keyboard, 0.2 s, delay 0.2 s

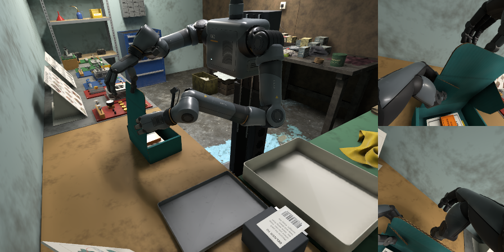R -267 287 787, -13 99 -8, -82 -16 -56, 53, tips 17 12 124, 27 81 124, 6 82 124, -16 82 121. L -204 416 758, -49 53 69, 83 3 56, 3, tips 16 -37 122, 24 -55 124, 6 -57 124, -14 -59 120. Base. Camera 597, -2 50 86, 100 5 0

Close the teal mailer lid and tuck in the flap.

R> thumb -1 -1 0 L> x3
